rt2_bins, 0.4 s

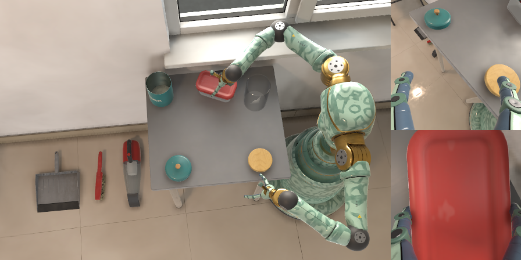R 489 -261 75, 36 -17 -92, -42 -91 0, 83, tips 0 -49 96, 0 56 92. L 399 210 178, 56 -50 -66, -66 -75 0, 83, tips 0 50 96, 0 -49 97. Camera 588 570 1839, 0 -34 -94, -100 8 -3

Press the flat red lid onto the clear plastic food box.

0 128 128 121 129 127 128 10 128 128 128 128 128 128 128 128 128 128 128 128 0 128 128 128 128 128 128
